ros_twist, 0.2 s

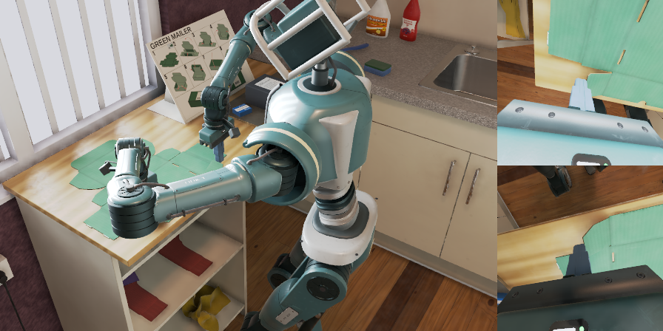R 343 -80 945, -1 -5 -100, 22 97 -5, 0. L 415 247 945, 1 4 -100, -22 -97 -4, 0. Base. Camera -248 1047 1832, 33 -74 -59, -92 -40 -1

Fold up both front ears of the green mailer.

right_twist: {linear: {x: -0.012, y: -0.066, z: -0.044}, angular: {x: 0.00, y: 0.00, z: 0.00}}
right_gripper: {position: 0.000}
left_twist: {linear: {x: 0.016, y: 0.065, z: -0.047}, angular: {x: 0.00, y: 0.00, z: 0.00}}
left_gripper: {position: 0.000}
cmd_vel: {linear: {x: 0.000, y: 0.000}, angular: {z: 0.00}}
